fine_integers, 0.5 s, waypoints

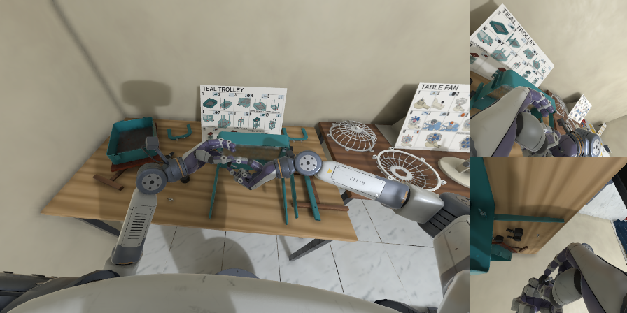R 435 42 212, 26 94 20, -45 30 -84, 9, tips 15 28 124, 16 60 125, 7 44 67, -10 41 60, -21 41 54. L 439 47 270, 0 -100 0, -99 0 14, 34, tips 15 -23 124, 23 -71 125, 6 -71 125, -10 -40 66, -22 -39 60. Base. Head 5 49. Camera 128 6 617, 65 5 -76, 8 -100 0
43471,4210,21178,-12623,5441,2275,862,1544,2816,12436,1592,5965,12528,669,4390,6711,-1031,4146,5988,-2143,4075,5395,43916,4681,27049,12717,-11058,11018,3369,1503,-2257,12425,2343,-7108,12523,611,-7144,12512,-1002,-4011,6621,-2160,-3875,5999,0,0,0,816,8588

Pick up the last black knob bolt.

43881,318,24804,-14610,2370,1273,0,1447,3315,12336,1615,5446,12453,669,4391,6809,-1045,4149,5949,-2121,4031,5443,43905,4673,27050,12717,-11057,11017,3360,1513,-2237,12427,2338,-7080,12541,689,-7120,12502,-1030,-4004,6664,-2106,-3884,5952,1,-5,0,829,8592
